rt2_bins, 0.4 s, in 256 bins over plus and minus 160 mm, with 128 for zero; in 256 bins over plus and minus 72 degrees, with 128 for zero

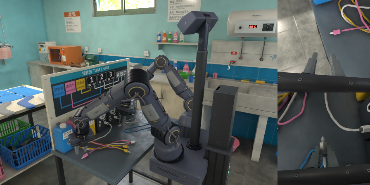R 487 5 64, 3 34 -94, 100 -8 0, 15. L 417 427 116, 32 -13 -94, -39 -92 0, 30. Base. Camera -293 976 691, 52 -80 -31, -84 -54 -1

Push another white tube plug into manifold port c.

0 141 66 152 128 128 95 255 128 128 128 128 128 128 185 128 128 128
